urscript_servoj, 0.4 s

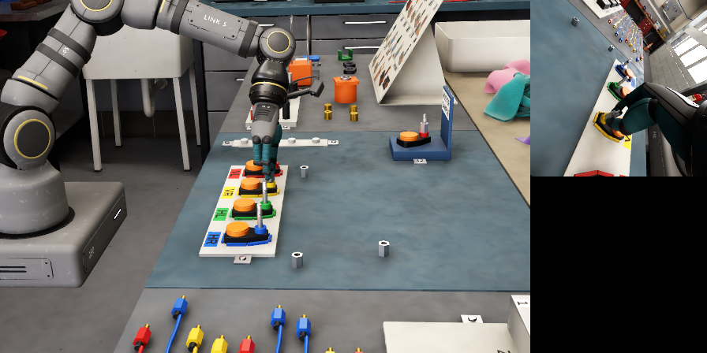R joints -54 39 -50 87 -5 80 114, 474 44 45, 1 0 -100, -24 -97 0, 3, tips 14 28 104, 15 49 105, 6 38 52. Torso joints 471. Base. Camera 574 -1055 469, -9 93 -37, 100 8 -4
servoj([-0.9501, 0.6844, -0.8645, 1.5173, -0.0912, 1.4014, 1.9845])
rq_move(246)
set_thumb([0.014, 0.028, 0.104])
set_index([0.015, 0.049, 0.105])
set_middle([0.006, 0.038, 0.052])
set_torso([0.471])
set_base([0.000, 0.000, 0.0000])

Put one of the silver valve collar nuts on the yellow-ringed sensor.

servoj([-0.9552, 0.6806, -0.8646, 1.5226, -0.0957, 1.3969, 1.9821])
rq_move(245)
set_thumb([0.014, 0.027, 0.104])
set_index([0.015, 0.050, 0.105])
set_middle([0.006, 0.038, 0.053])
